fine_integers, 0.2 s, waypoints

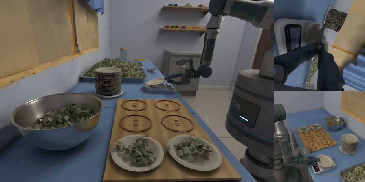R 360 -458 80, 95 -14 -28, 27 -4 96, 2. Base. Camera 617 531 342, -6 -94 -33, -100 5 3
35976,-45838,8005,14901,12896,9694,160,0,0,0

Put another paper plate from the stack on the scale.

35976,-45838,7205,15972,13850,8951,2146,32,-57,2
